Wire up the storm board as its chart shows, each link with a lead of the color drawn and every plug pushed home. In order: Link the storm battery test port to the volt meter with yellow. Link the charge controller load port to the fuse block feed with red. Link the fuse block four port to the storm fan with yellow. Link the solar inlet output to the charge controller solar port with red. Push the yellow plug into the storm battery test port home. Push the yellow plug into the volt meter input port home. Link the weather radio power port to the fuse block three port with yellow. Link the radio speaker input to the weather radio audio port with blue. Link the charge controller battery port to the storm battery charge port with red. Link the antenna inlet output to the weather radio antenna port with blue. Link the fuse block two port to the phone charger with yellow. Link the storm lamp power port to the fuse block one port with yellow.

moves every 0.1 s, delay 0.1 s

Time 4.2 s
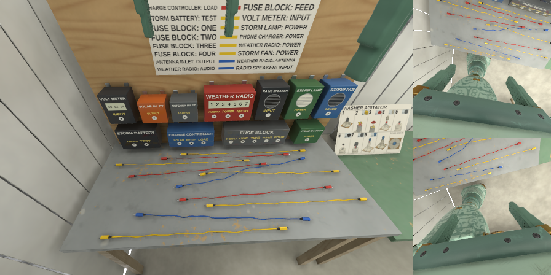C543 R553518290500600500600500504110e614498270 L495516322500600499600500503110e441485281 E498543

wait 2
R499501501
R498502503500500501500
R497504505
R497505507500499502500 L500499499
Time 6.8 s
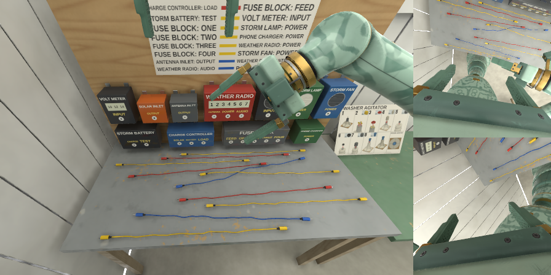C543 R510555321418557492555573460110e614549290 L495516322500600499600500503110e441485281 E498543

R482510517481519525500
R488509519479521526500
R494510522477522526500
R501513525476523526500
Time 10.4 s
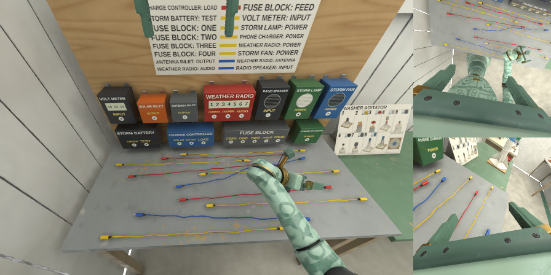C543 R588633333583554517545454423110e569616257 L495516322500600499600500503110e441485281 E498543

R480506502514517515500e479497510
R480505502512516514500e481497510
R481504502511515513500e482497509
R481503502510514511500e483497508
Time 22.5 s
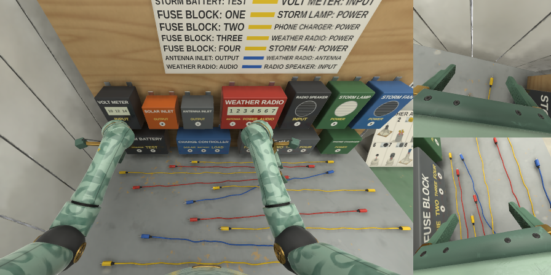C548 R570635333557582499500500400110e552610265 L404635333443582500500500600110e421608265 E500547

B505501500
hold
hold
R500500500500500500460 L500500500500500500460
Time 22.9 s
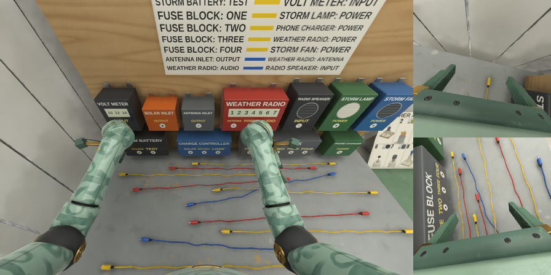C548 R570635333557582500500500400110e552610265 L404635333443582500500500600110e421608265 E500547

R500505503500500500460 L500504503500500500460
R500510506500500500460 L500510506500500500460e499498503
R501518510500500500460e502497506 L500519511500500500460e500497506
R501526515500500500461e504495510 L501526515500500500460e499494510
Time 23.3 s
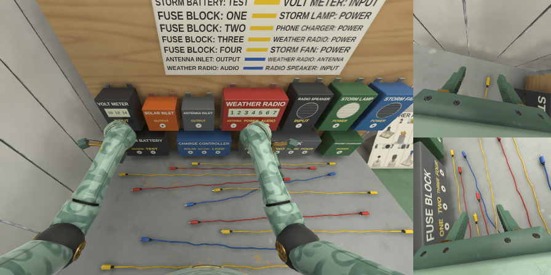C548 R570640336558582499499499400031e553609267 L404640336443582500500500600038e421607267 E500547

R500530518 L500529517500500500484
R500529517 L500529517
R500522513 L500522513
R500514508 L499513508
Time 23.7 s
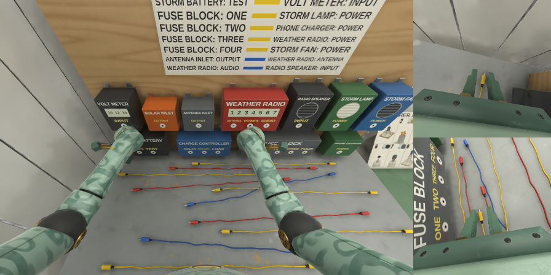C548 R570652342558581499499499400022e556606273 L405652343442582499499501600022e421603273 E500547

R500507503 L499506504
R500502501501500501500 L500502501501501499500
hold
hold
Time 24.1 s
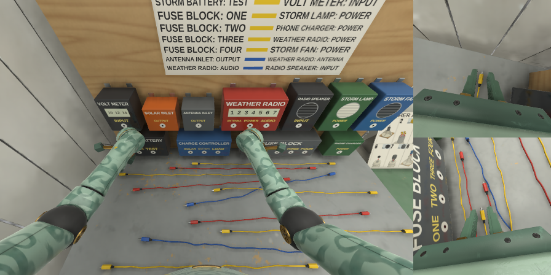C548 R570653344557582499499500400022e556605274 L404653344443582500500500600022e420602274 E500547

R500505500 L501505500
R500511500500499500500 L501512501
R500519501 L502519502500501500500
R499524502501499500500 L503524502
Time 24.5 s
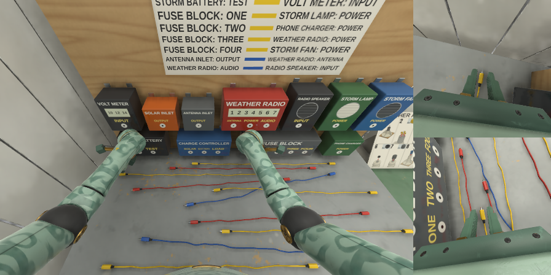C548 R570658344557582500500500400022e557605275 L405658345443582500501500600022e421602275 E500547

R499524502 L503524502
R499520501500499501500 L502521501
R499514501 L501515500501501500500
R500510500 L500510500
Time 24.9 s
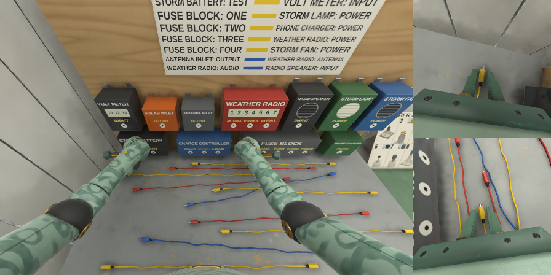C548 R570667345557582500501500400022e557603277 L406667345443582501501500600022e424601277 E500547

R500506499 L500506500
R500504500 L501503500
hold
hold
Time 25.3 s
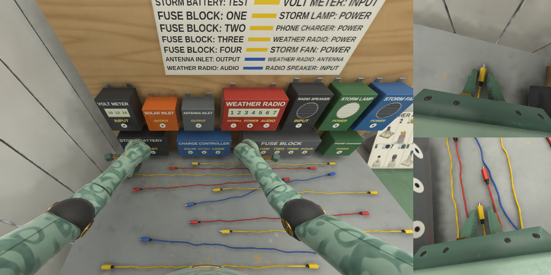C548 R570669345557582500501500400022e557602278 L406669345443582501502499600022e424601277 E500547

hold
R500500499500500500478 L500500500500500500478
hold
hold
hold
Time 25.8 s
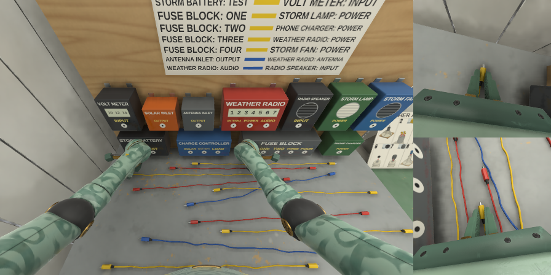C548 R570669345557582500501500400011e557602278 L406669345443582501502500600012e424601278 E500547

R499498500 L500498499
R499495499 L500495498
R498490497501499500500 L503490497
R497485494500498500500e504509488 L507485495500502500500e494504492
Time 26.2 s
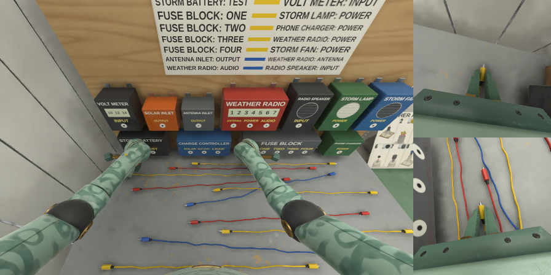C548 R569667344557582501501501400011e558604276 L406667345443582501502499600012e424601276 E500547

R497481493500495500500 L513480494500505500500
R497478492500491499500 L519478493499509500500
R497478491500488499500 L525478492499512501500
R497479490499485499500 L530479492500515501500
